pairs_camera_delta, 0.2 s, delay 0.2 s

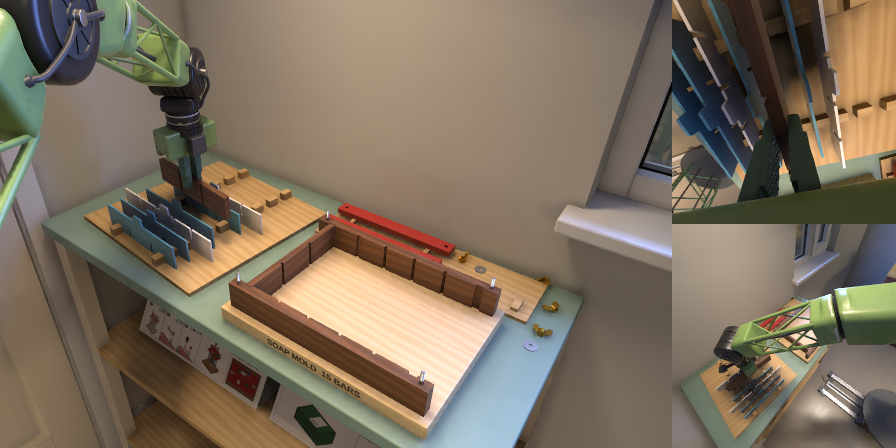R -293 -74 1074, -2 83 55, 68 -39 62, 11. Base. Camera 632, 3 -84 -55

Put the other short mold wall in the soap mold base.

position x=+75 y=+15 z=-61 rotation rx=-0.7 ry=+11.0 rz=+7.4 grip=-11 | base forward=+0 left=+0 turn_left=+0.0
